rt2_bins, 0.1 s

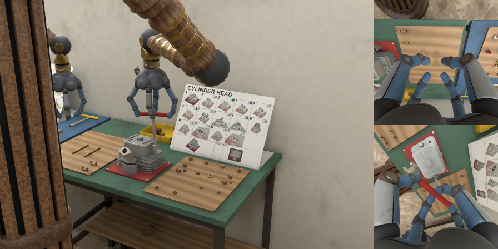R 503 193 233, 1 0 -100, 64 -77 0, 103, tips 0 -61 178, 15 0 178, 0 61 178, -13 0 178. L 309 524 189, 0 0 -100, -91 42 0, 46, tips 0 33 179, 33 0 179, 0 -33 179, -33 0 179. Base. Camera -441 -1088 807, 61 70 -36, 75 -66 0

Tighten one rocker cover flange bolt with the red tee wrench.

0 128 129 128 128 128 168 140 128 128 128 128 128 128 128 128 128 128 128 128 128 128 128 128 128 128 195 128 128 128 128 128 128 128 128 128 128 128 128 128 128 128
